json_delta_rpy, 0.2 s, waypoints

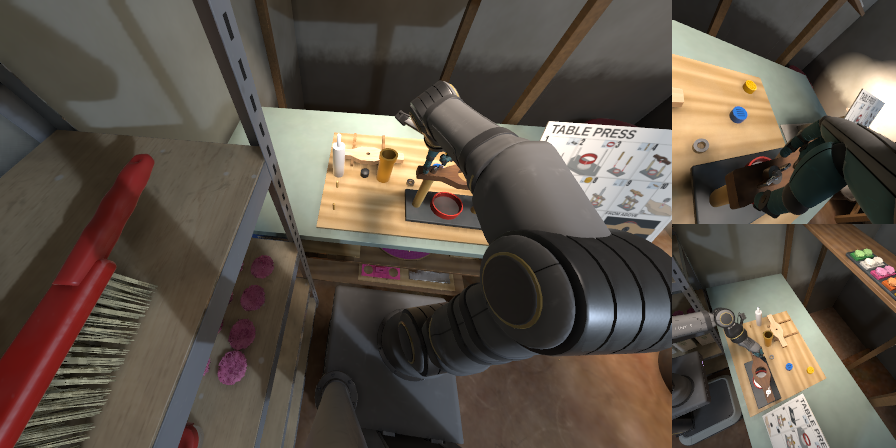R 449 -32 982, 0 0 -100, 57 -82 0, 30, tips 12 10 105, 12 69 105, 5 37 62. Base. Camera 6 167 1393, 51 6 -86, 12 -99 0

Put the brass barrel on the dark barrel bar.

{"arm": {"position": {"x": -0.2, "y": 0.6, "z": 16.8}, "rotation": {"roll": 0.0, "pitch": 0.0, "yaw": 3.5}, "thumb": {"thumb_x": 0.1, "thumb_y": 0.2, "thumb_z": 0.0}, "index": {"index_x": 0.3, "index_y": 1.0, "index_z": -0.6}, "middle": {"middle_x": 0.0, "middle_y": 0.0, "middle_z": 0.1}}, "base": {"forward": 0.0, "left": 0.1, "turn_left": 0.0}}
